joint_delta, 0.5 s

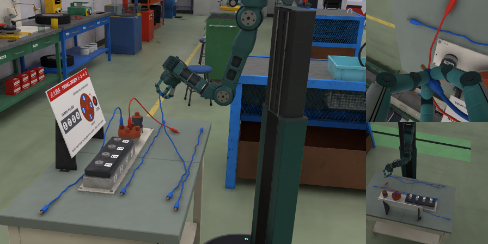R joints 28 8 114 -61 -99 -88, 363 -317 1064, 20 -50 -84, 70 68 -24, 7, tips 0 -5 146, 13 8 150, -13 7 150. Torso joints 831. Base. Camera 798 1685 1659, -24 -91 -34, -97 25 3

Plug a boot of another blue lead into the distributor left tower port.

R472626450757361611499t500506496i471488480m529488480 B500500500
